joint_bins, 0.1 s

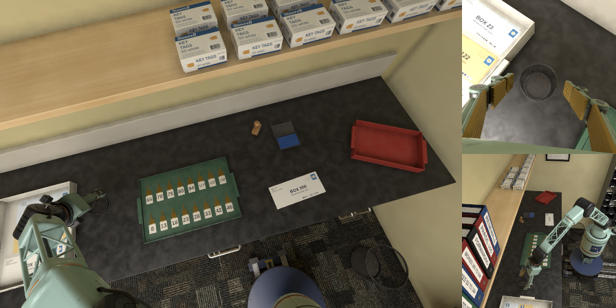R joints 45 45 76 -13 36 -152, 742 -779 995, 19 -38 -90, -90 -45 0, 116. Torso joints 41. Camera 142 -433 1900, -6 -39 -92, -96 28 -6

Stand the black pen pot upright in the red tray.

128 129 128 128 127 128 168 128
